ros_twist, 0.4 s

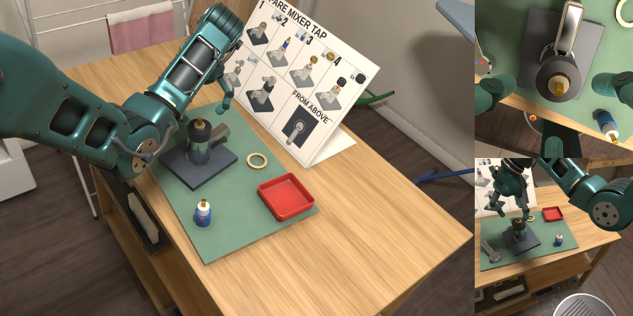R 546 126 185, 0 1 -100, -38 -93 -1, 76, tips 0 -46 152, 40 23 152, -40 23 152. Base. Camera 24 -325 778, 57 36 -73, 62 -78 9

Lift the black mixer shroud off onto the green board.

twist: {linear: {x: 0.001, y: -0.010, z: -0.013}, angular: {x: -0.01, y: 0.01, z: 0.00}}
gripper: {position: 0.076}
thumb: {thumb_x: 0.000, thumb_y: 0.000, thumb_z: 0.000}
index: {index_x: 0.000, index_y: 0.000, index_z: 0.000}
middle: {middle_x: 0.000, middle_y: 0.000, middle_z: 0.000}
cmd_vel: {linear: {x: 0.000, y: 0.000}, angular: {z: 0.000}}
